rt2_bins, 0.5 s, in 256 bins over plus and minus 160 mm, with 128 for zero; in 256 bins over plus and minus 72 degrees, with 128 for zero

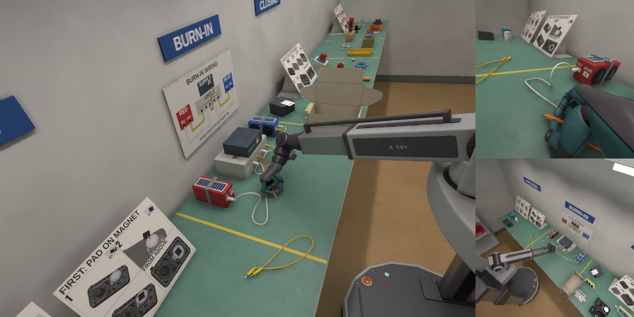R 614 -164 6, -24 42 -88, 86 51 1, 0, tips 18 37 105, 19 56 103, 7 32 72, -8 29 67, -16 30 58. Base. Camera 452 616 785, 29 -76 -58, -96 -25 -15

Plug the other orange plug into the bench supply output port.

0 141 145 131 128 128 106 254 128 126 129 127 130 129 128 129 128 128 129 127 128 128 128 128 128 128
